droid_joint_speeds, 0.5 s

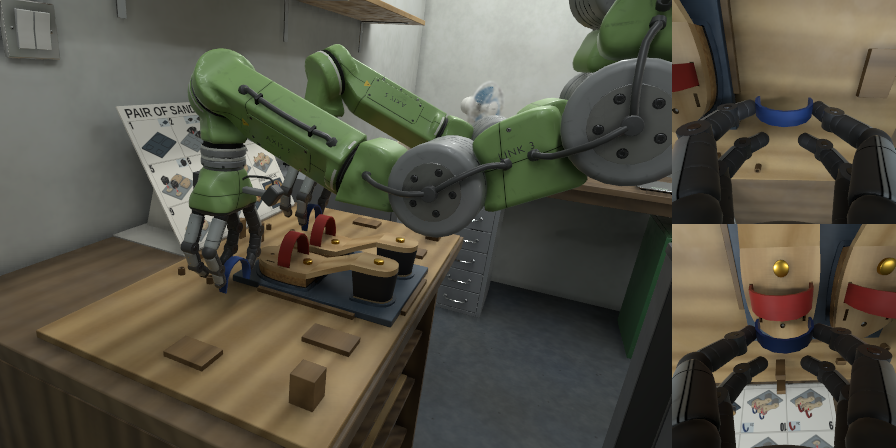R joints -18 -4 53 66 127 136 57, 527 -62 103, 15 1 -99, 1 100 2, 52, tips 18 -33 147, 18 35 147, -18 25 146, -18 -26 146. L joints -3 1 48 62 124 143 36, 534 172 76, 0 0 -100, 1 100 0, 52, tips 19 33 147, 18 -34 147, -18 -23 145, -18 24 145. Torso joints 780. Base. Camera 155 671 365, 36 -87 -33, -91 -41 7

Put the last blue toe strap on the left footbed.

[0.01, 0.02, -0.11, 0.02, 0.08, -0.12, 0.08, 0.72, 0.000, 0.006, -0.002, 0.000, -0.009, -0.003, 0.000, -0.009, -0.002, 0.000, 0.011, -0.003, 0.00, 0.01, 0.00, 0.00, 0.00, 0.00, 0.00, 0.72, 0.000, -0.013, -0.003, 0.000, 0.021, -0.006, 0.000, 0.019, -0.005, 0.000, -0.019, -0.005, 0.000, 0.000, 0.000, 0.000]
